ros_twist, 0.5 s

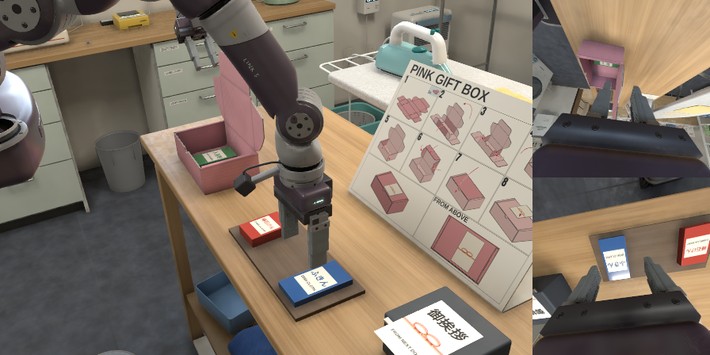R 460 -425 91, -1 1 -100, 3 100 1, 77. L 585 236 202, -3 -60 -80, 100 -7 2, 35. Base. Camera 122 -992 596, 39 78 -50, 87 -48 -7

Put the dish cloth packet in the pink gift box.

right_twist: {linear: {x: -0.001, y: -0.012, z: 0.000}, angular: {x: 0.00, y: 0.00, z: 0.00}}
right_gripper: {position: 0.077}
left_twist: {linear: {x: 0.000, y: 0.000, z: 0.000}, angular: {x: 0.00, y: 0.00, z: 0.00}}
left_gripper: {position: 0.035}
cmd_vel: {linear: {x: 0.000, y: 0.000}, angular: {z: 0.000}}
